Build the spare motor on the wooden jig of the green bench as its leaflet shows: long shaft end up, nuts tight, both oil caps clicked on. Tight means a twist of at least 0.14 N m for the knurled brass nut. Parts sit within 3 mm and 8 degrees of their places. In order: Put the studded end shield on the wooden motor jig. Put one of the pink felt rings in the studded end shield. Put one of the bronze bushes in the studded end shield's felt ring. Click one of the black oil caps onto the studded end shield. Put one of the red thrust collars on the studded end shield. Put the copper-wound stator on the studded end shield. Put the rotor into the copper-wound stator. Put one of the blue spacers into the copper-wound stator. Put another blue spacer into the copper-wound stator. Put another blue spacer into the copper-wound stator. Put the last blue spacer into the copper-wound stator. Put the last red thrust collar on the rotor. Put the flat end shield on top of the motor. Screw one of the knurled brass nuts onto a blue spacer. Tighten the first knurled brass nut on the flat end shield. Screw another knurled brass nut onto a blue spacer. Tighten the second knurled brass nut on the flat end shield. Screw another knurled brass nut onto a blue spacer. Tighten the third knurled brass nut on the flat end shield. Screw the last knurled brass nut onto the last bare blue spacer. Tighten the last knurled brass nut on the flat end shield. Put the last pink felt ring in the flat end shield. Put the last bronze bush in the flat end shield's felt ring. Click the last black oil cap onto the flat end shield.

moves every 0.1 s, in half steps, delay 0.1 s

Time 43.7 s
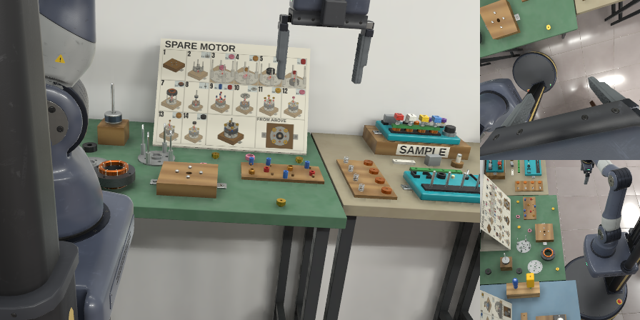C523 R536544438500600500600500505110e456466416

hold
B504497500
B513488500
B525477500
B534470500
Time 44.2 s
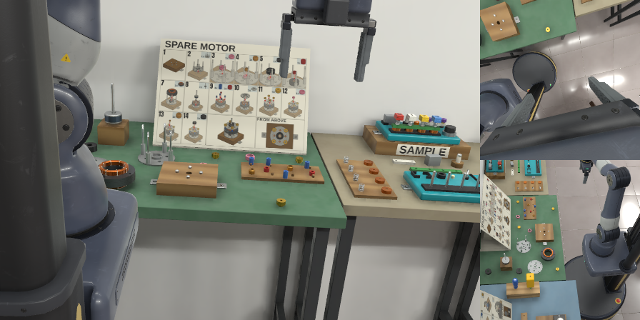C523 R538544441501600500600499505110e458466418

B536468500
B531472500
B523479501
B511490501
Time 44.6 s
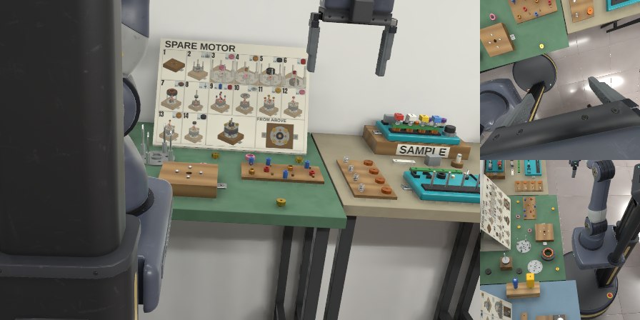C523 R552545458500600500600500506110e472466436

hold
hold
R491492506500498500460 B500500500
R480490519500498500460
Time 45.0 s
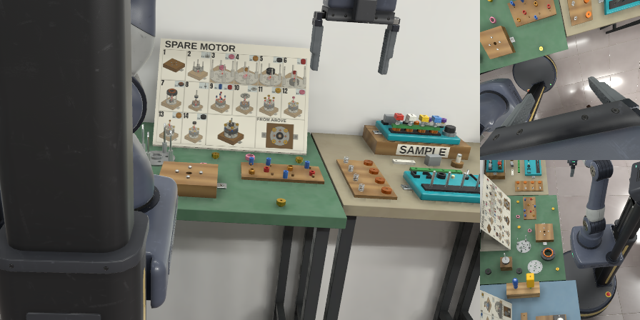C523 R551544459500600500600500506110e472466436

R455504534500496500460
R434524549500494500460
R424536557500492500460
R420540560500492500460
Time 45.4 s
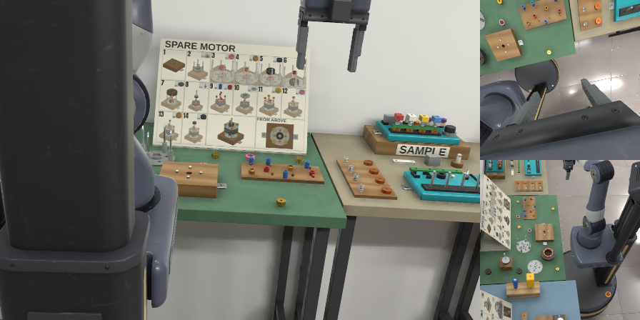C523 R539548469501600500599499510074e465464436

R420540560500492500500
R420540558502492500500
R420540560502492502500
R420540560500492502500
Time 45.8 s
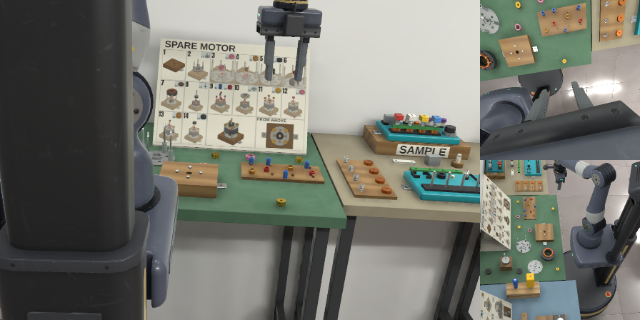C523 R522557483501600500599499516043e460464436

R420542560500492500500
R420542560502492500500
R421540561502492502500
R421540563502492502500
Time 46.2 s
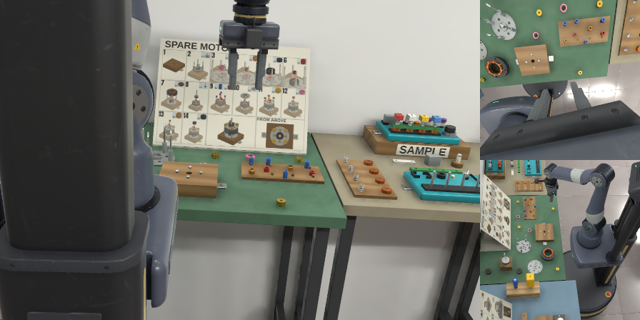C523 R504566496501600499597499522043e459464439

R419542562502492500500
R420542560502492500500
R421540561502492502500
R421540563500492502500
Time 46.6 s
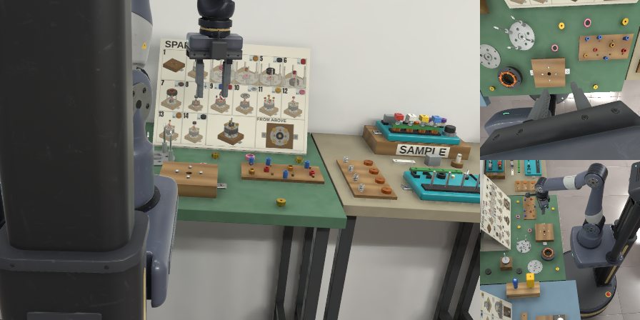C523 R487575510501600500596499528043e460465447

R421540563500492500500
R421540563502492500500
R421540563502492502500
R421542563502492502500
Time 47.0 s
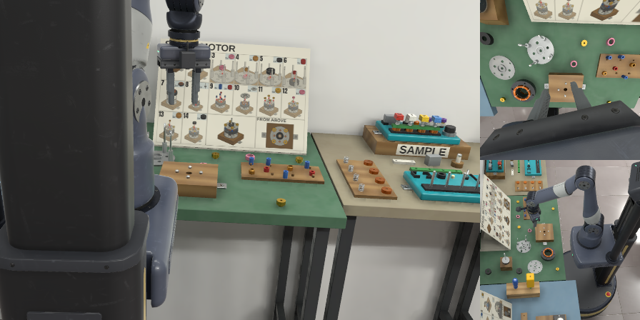C523 R470584524501600500594499534043e458469461

R423542561502492502500
R430540556502494502500
R452538538500496500500
R476534520500496500500
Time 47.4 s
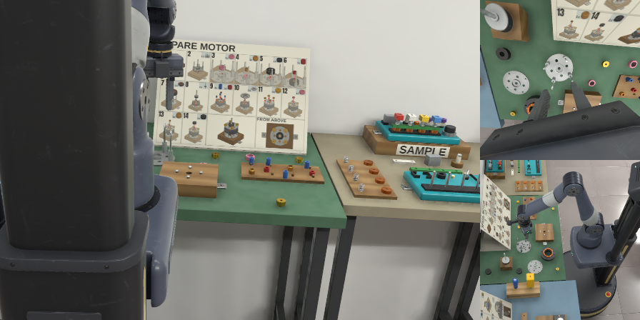C523 R456592534500600500592500538043e455473472

R492520509
hold
hold
hold
hold
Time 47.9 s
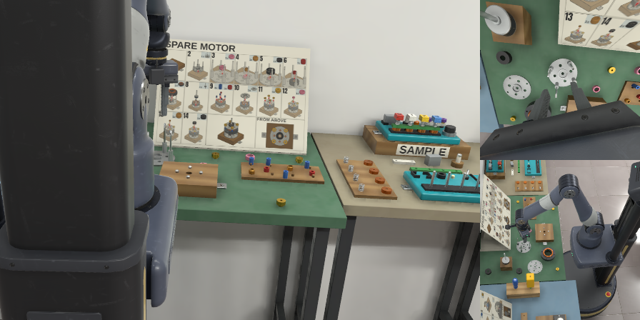C523 R454596536500600500592500539043e453476477

hold
R502498498
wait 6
R508518500
R514538499
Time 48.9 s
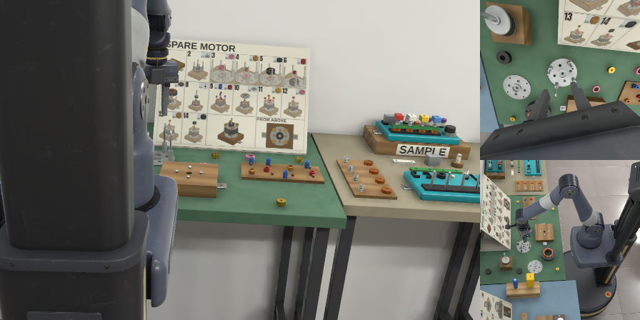C523 R455597536500600500592500540043e454476478

R511564498
R504582499502500500500
R502588500
R502582500
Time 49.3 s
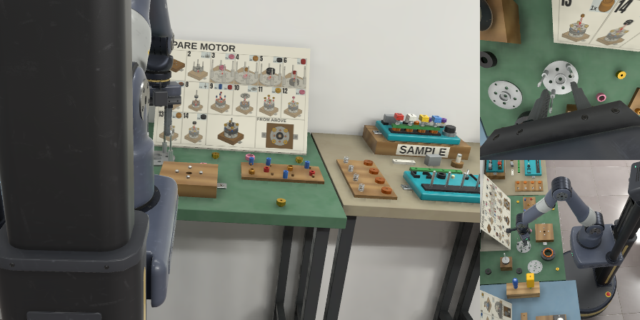C523 R456613536500600500592500540043e455484489

R502560498
R500536498
R500516498
hold
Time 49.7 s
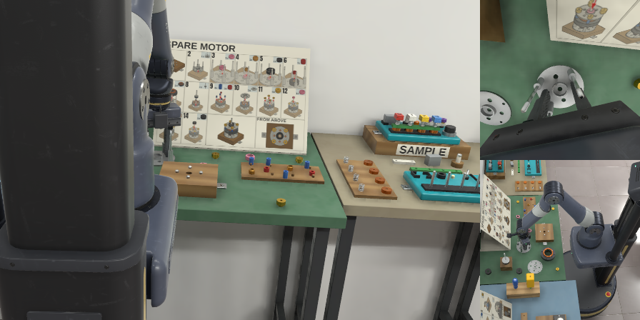C523 R456623536500600500592500540043e455490495

hold
R500498498500500500460
R500498498500500500460
R500498498500500500460
R500498498500500500465
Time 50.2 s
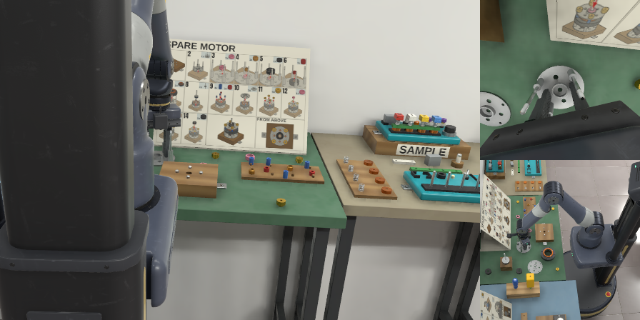C523 R456623536500600500592500540031e455490495

hold
hold
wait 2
R503482496500504500500
R508462491500508500500
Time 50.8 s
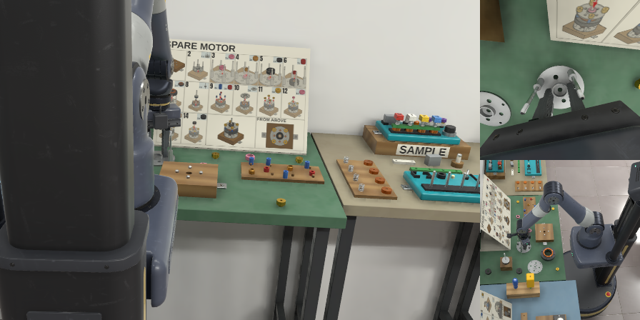C523 R456622536500600500592500539030e455489494

R522450470500514500500
R536448448500518500500
R550458430500522502500
R556474419500524502500
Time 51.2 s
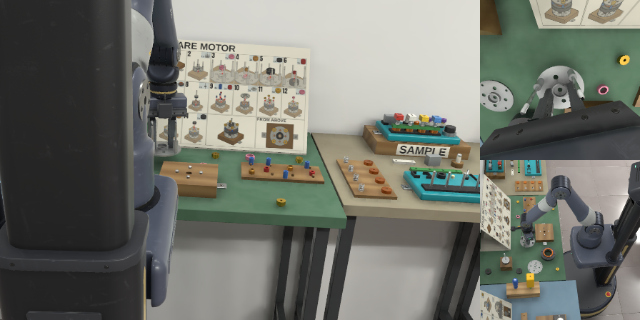C523 R463612526500600500597500526030e459480483

R561482414498524500500
R559484415498522498500
R556488421500520498500
R550494430500520500500
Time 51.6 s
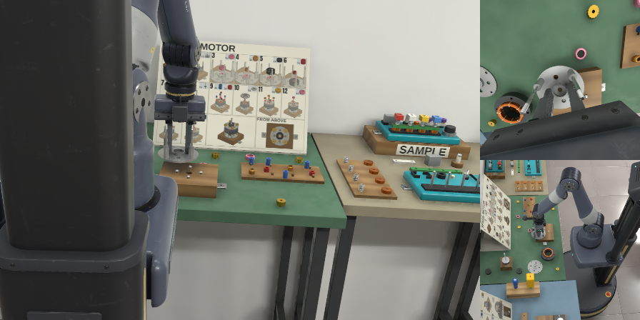C523 R476609508500600501600500509030e465474471

R533510455498514500500
R516522481498508500500
R505516495
hold
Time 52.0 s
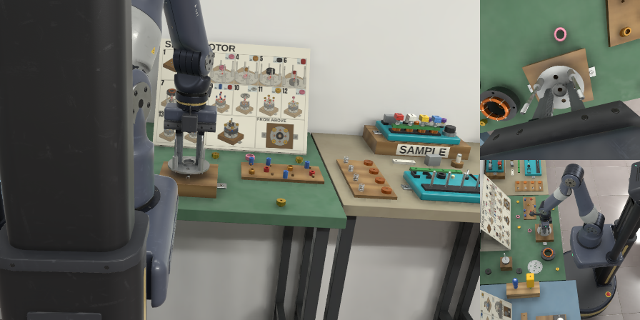C523 R480612501499600500600501502030e469474471

hold
hold
hold
R500500500
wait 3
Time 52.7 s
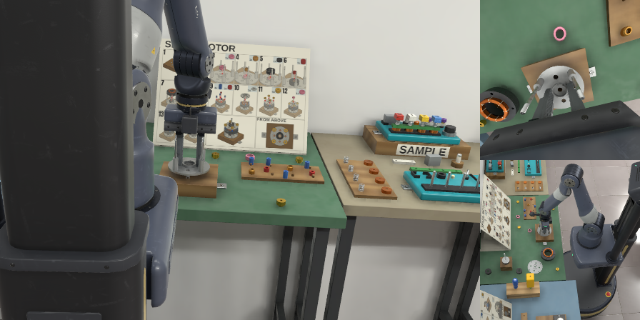C523 R480612502499600500600501502030e469475471

hold
R500498500
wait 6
R500508498
R500516498500500498500
R500516498
R500512500
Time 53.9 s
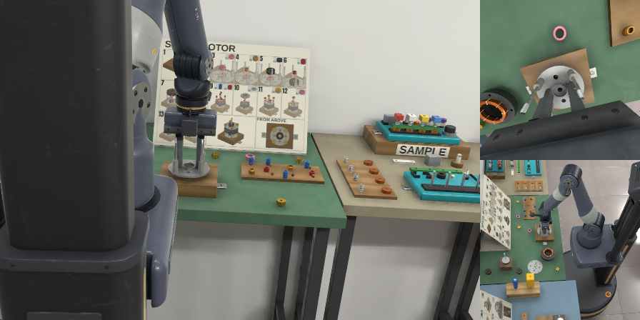C523 R480614501500600500600500502030e469476474

hold
hold
hold
hold
R500500498500500500510
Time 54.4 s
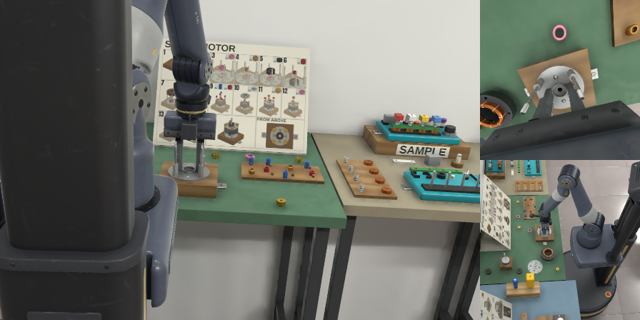C523 R480615501500600500600500502030e470477475

R500500498500500500507
hold
hold
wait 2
R500484500
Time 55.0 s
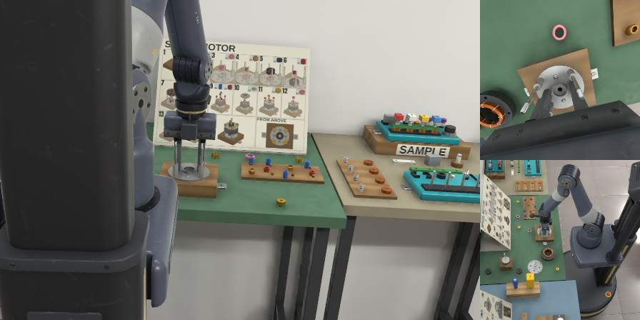C523 R480615501500600500600500502037e470477475

R500464500
R500438498
R500418500
R501412504
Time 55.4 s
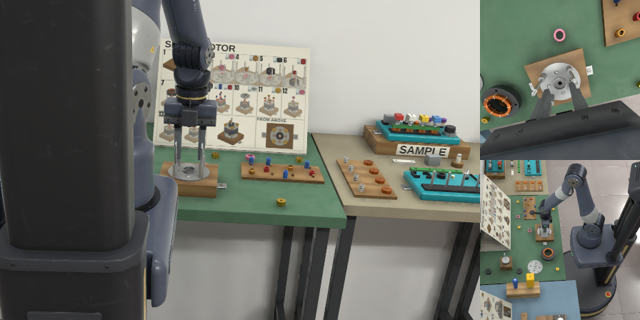C523 R480603501500600500600500502037e465470463

R504418513
R509446530
R511478549
R516516566
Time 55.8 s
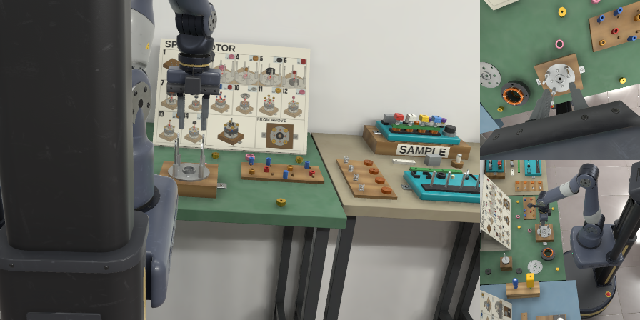C523 R482591508500600500600500502037e462468456

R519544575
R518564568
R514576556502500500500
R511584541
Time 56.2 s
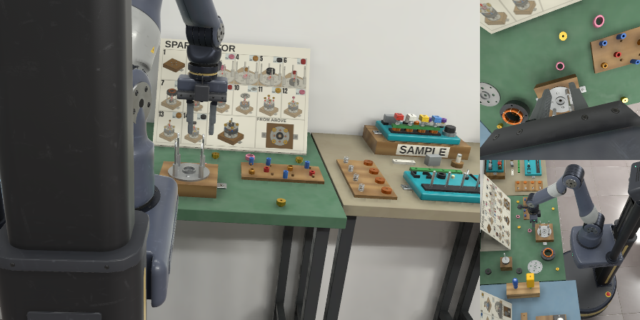C523 R486603522500600499600500502037e469476475

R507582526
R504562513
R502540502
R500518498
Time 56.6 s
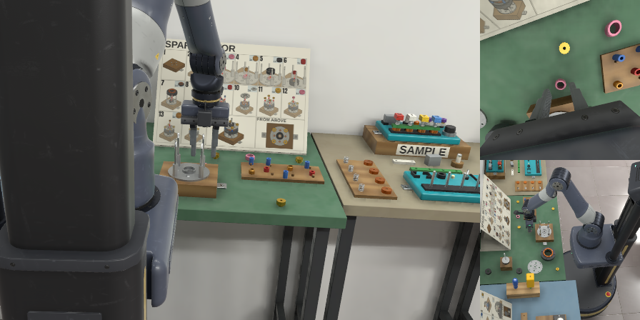C523 R487618526500600500600500502037e472485486

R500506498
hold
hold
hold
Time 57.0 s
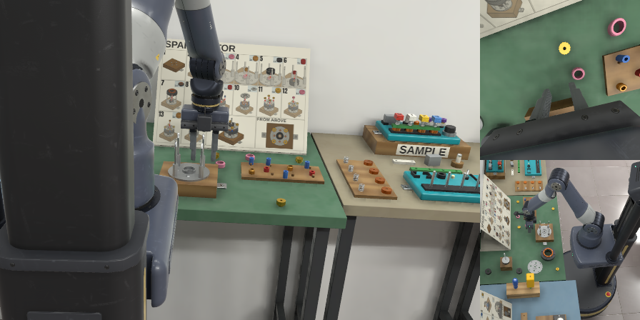C523 R487619526500600500600500502037e473485487

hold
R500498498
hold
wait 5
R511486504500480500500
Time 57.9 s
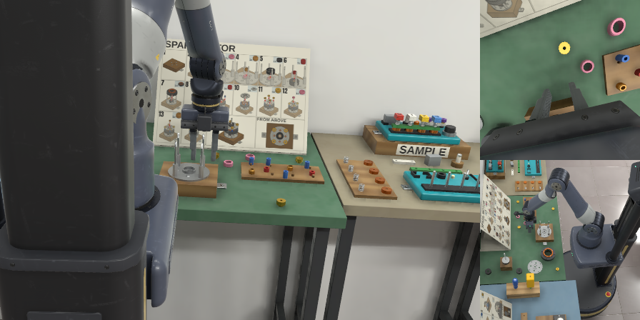C523 R487618526500600500600500502037e473485487

R528474511500458500500
R554480524500434500500
R571496532500418500500
R558514527500428500500
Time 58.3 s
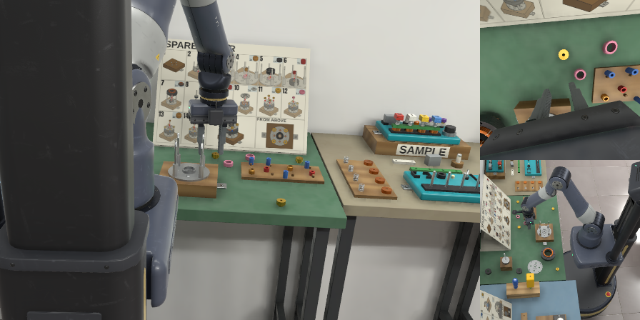C523 R495615529500600500592500538037e477486486

R536522515500450500500
R515516507502474500500
hold
hold
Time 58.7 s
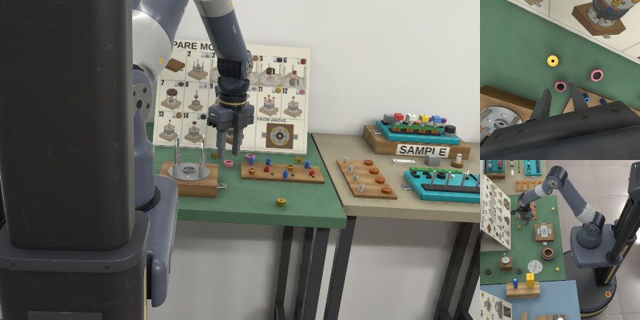C523 R502618533499600500576500566037e481490489

R500498498500500498500
hold
hold
hold
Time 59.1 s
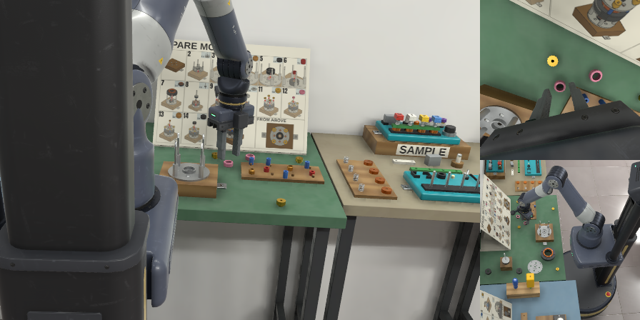C523 R502618533500600501575499566037e481490489

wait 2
R498510498
R501520496
R500522498
R500516500
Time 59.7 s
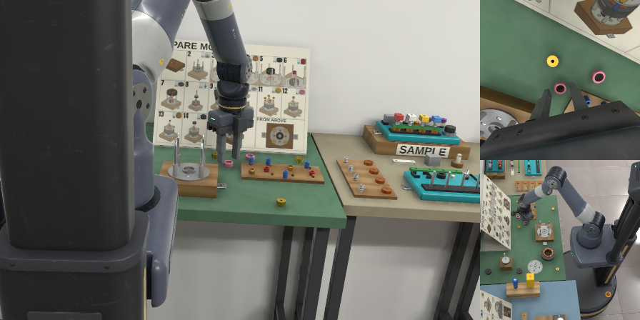C523 R502622532500600501576500566037e482492490

R500508500
R500502498
R500500498
R498500498500500500463
hold
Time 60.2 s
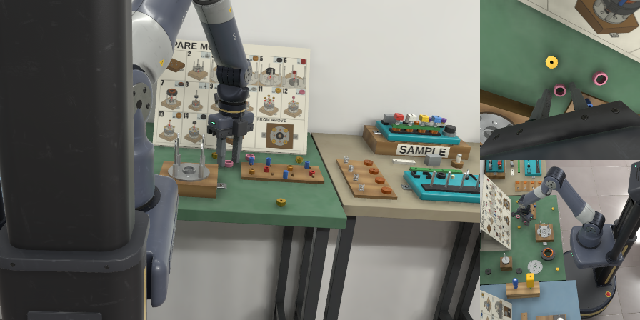C523 R502623532500600501576499566037e482492491

hold
hold
hold
hold
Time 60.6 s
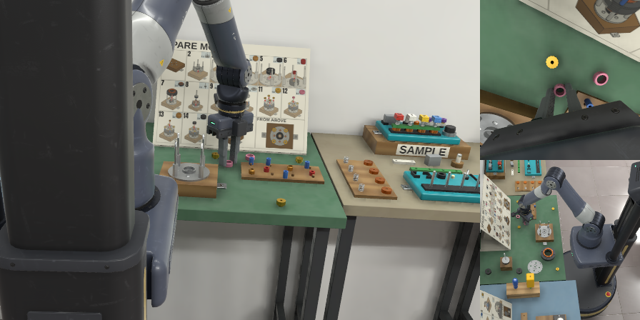C523 R502623532500600501576500566024e482492491

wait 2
R498482498500502500500
R493466497500508500500
R468454488500516500500
R445448479500524500500
R433444467500530500500
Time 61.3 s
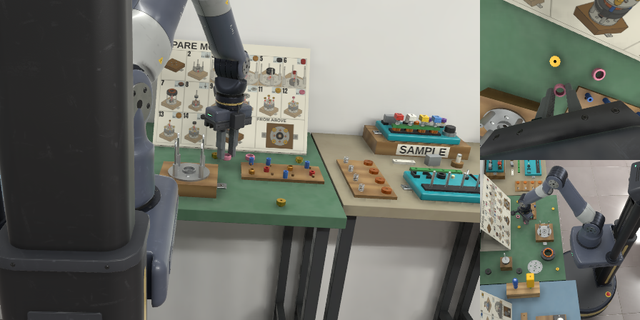C523 R498616531500600501581499559024e476485485

R433446457500532502500
R443448447500532502500
R453448438498532502500
R469456429498530500500
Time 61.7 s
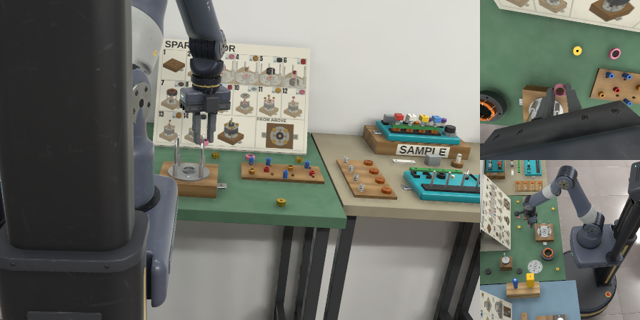C523 R484604521500600501593499538024e467475472

R480466423500528500500
R493490428500526502500
R500514437500524502500
R502540456498524500500
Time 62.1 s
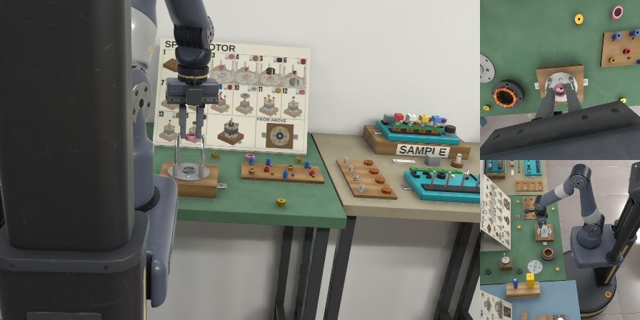C523 R480599506500600501598500517024e464469461

R504558476498522500500
R504556491500516500500
R501540496500512500500
R500518500
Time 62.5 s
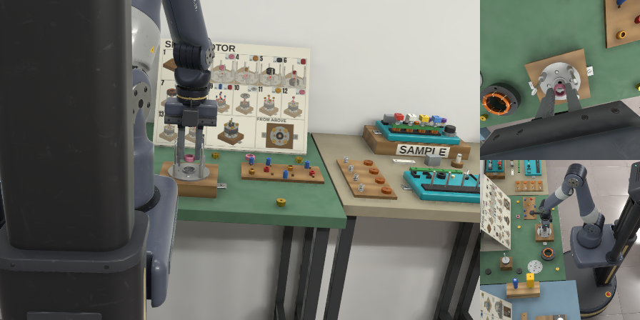C523 R480610501500600500600500503024e468474470

R500506500
hold
hold
R500498500
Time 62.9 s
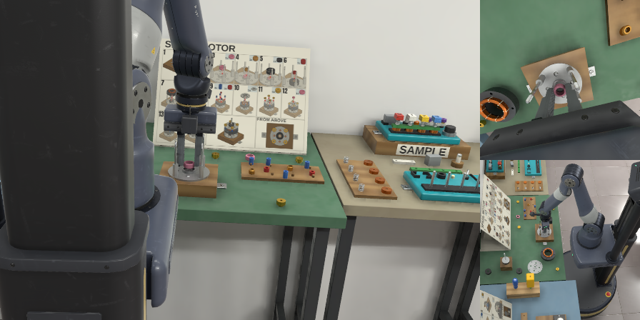C523 R480611501500600500600500502024e469474471

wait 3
R500504500
R500510502
R500512502
R500510500
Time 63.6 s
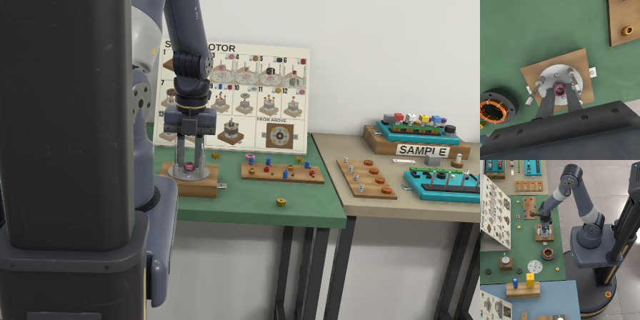C523 R480613502500600500600500502024e469475473

R500506498
hold
hold
hold
R500500500500500500510
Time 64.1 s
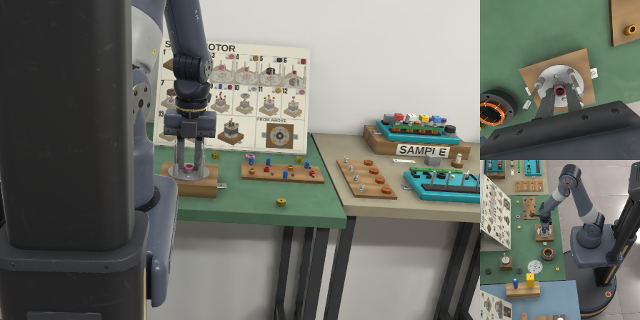C523 R480614501500600500600500502024e469476474

R500500500500500500507
hold
hold
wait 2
R500478498
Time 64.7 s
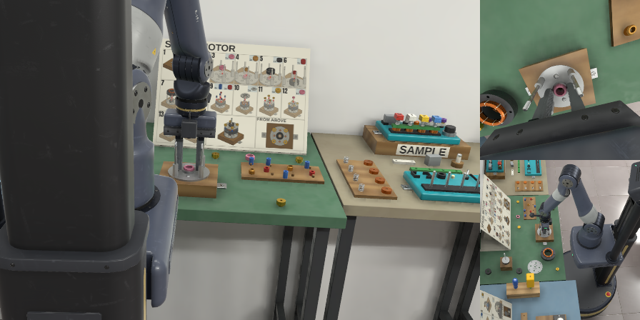C523 R480614502500600500600500502031e469476474

R500454498
R500426498
R502410500500500500496
R511410504
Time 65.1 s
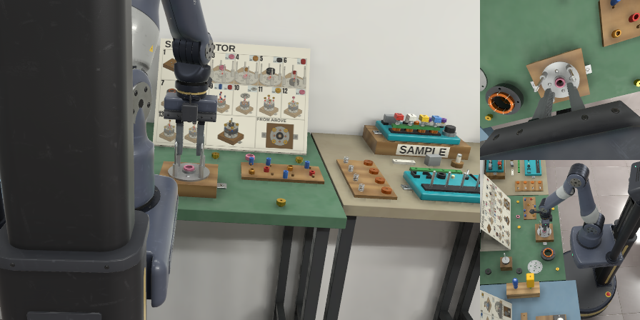C523 R480599502500600500600500502027e464469459

R524430511500500500500
R549460523
R569492533
R584520540
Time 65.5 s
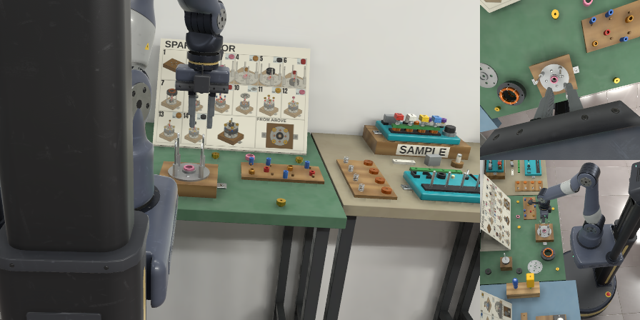C523 R490590506500600501600500502027e465468455

R590540543
R586554543
R580562537
R567572531
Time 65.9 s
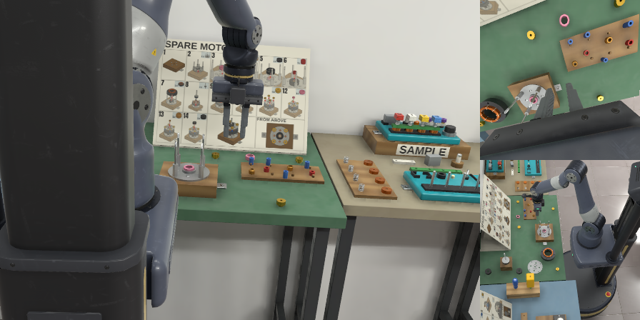C523 R509601515500600500600500502027e479476470

R552580526
R530568516
R513550507
R504524501
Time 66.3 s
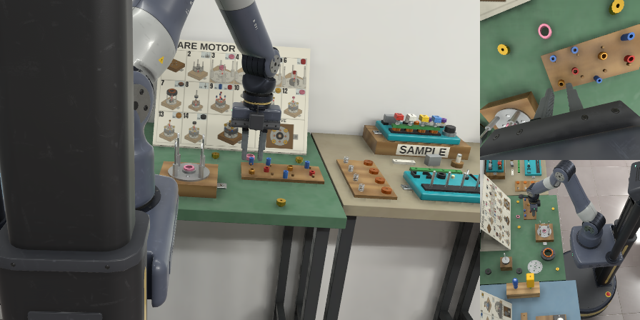C523 R517615518500600500600500502027e488486480

hold
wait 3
R498500498
hold
hold
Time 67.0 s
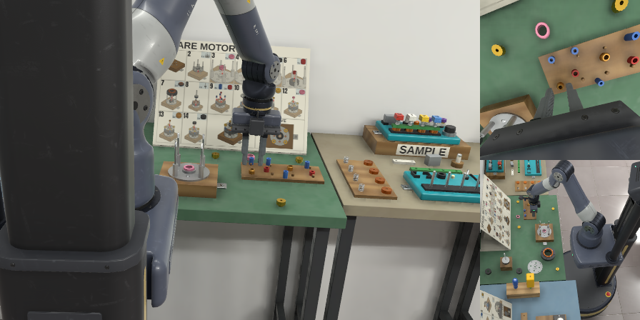C523 R517616518500600500600500502027e489487480

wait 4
R500510498
R500520498
R502522498
R500516498
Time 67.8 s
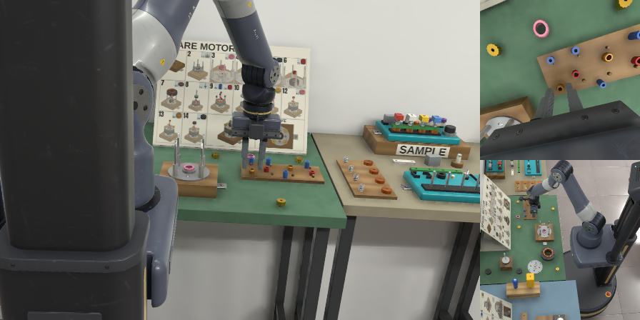C523 R517620518500600500600500502027e490489482

R500510498
hold
hold
R498498500500500500473
hold
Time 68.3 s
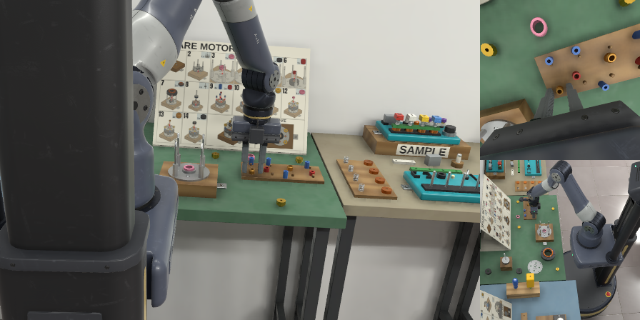C523 R517621518500600500600500502027e491489483

hold
hold
hold
hold
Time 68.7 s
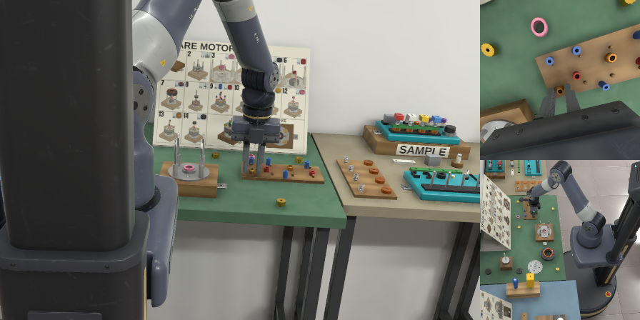C523 R517621518500600500600500502016e491489483

hold
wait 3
R498482498
R494462491
R475452471
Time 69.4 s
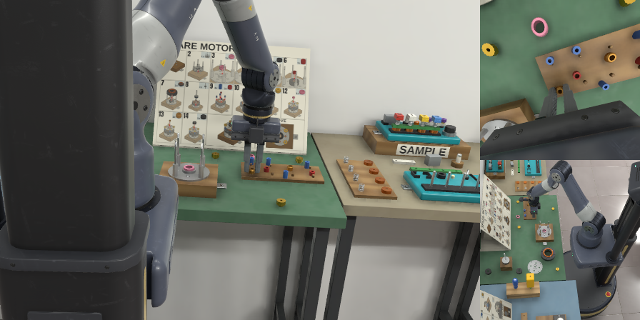C523 R517618518500600500600500502015e489487480

R452452452
R431458442
R417470444
R411476455
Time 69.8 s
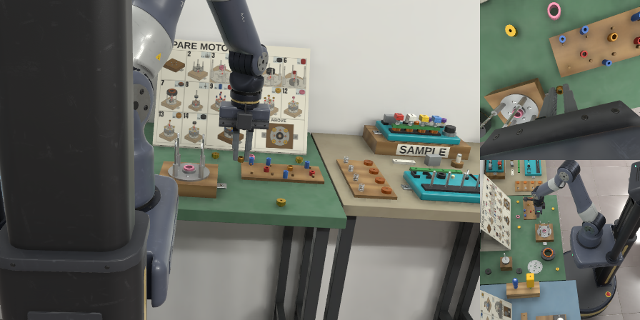C523 R505609508501600501600499502015e479477470

R407478464
R409488475
R419502487
R448518494
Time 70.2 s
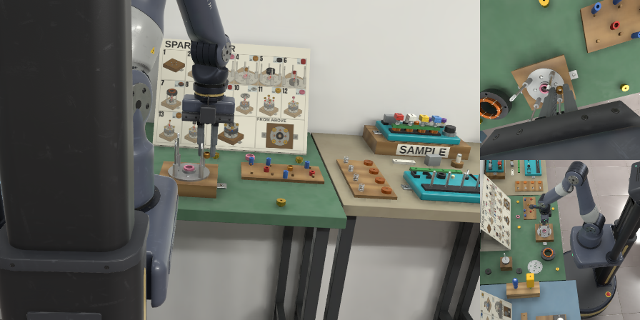C523 R485606501501600500600499502015e468472466

R478528498
R494520501
hold
R500500500
